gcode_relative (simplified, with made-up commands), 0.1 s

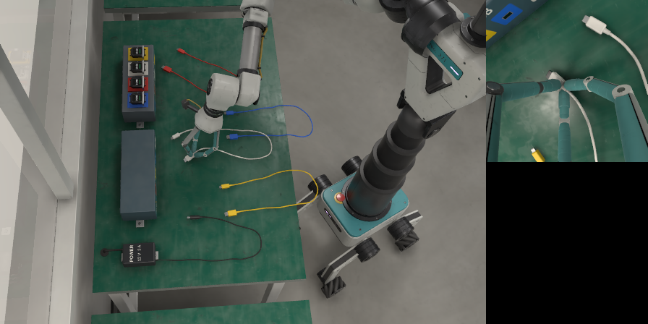R 579 -308 20, 31 2 -95, -95 -5 -31, 6, tips 0 -16 196, 6 -1 199, -6 -1 199. Base. Camera 941 398 1544, -28 -35 -89, -85 52 6

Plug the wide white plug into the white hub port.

G91 G1 X0.7 Y-2.1 Z7.3 A-0.2 B-1.5 C-2.2 S15.3
